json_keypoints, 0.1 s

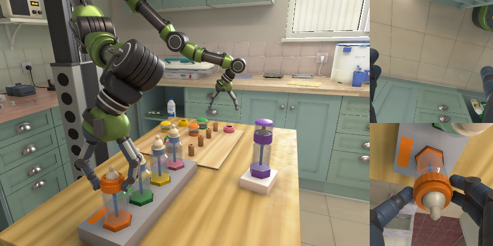R 490 -721 992, 7 -18 -98, 97 25 3, 43, tips 0 -30 145, 12 31 147, -12 29 147. L 601 220 896, 0 0 -100, -100 0 0, 126, tips 0 75 145, 12 -74 147, -12 -74 147. Base. Camera 748 -1087 1262, -26 91 -33, 96 26 -2
{"right": {"points": [481.1, -699.9, 1109.9, 459.3, -729.1, 991.3, 520.2, -713.2, 993.0], "thumb": [0.0, -30.0, 144.8], "index": [11.5, 30.9, 146.9], "middle": [-11.5, 29.3, 146.8]}, "left": {"points": [601.4, 219.6, 1015.5, 528.0, 219.9, 895.8, 674.1, 219.8, 895.3], "thumb": [0.0, 75.2, 145.4], "index": [11.5, -74.1, 146.5], "middle": [-11.5, -74.1, 146.5]}, "base": [0.0, 0.0, 0.000]}

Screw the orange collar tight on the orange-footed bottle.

{"right": {"points": [472.9, -705.5, 1110.2, 462.2, -743.6, 991.6, 516.6, -699.4, 993.2], "thumb": [0.0, -34.4, 144.8], "index": [11.5, 35.4, 146.9], "middle": [-11.5, 34.3, 146.8]}, "left": {"points": [601.3, 220.0, 1015.7, 527.7, 220.1, 896.0, 673.8, 220.1, 895.4]}, "base": [0.1, 0.0, 0.000]}
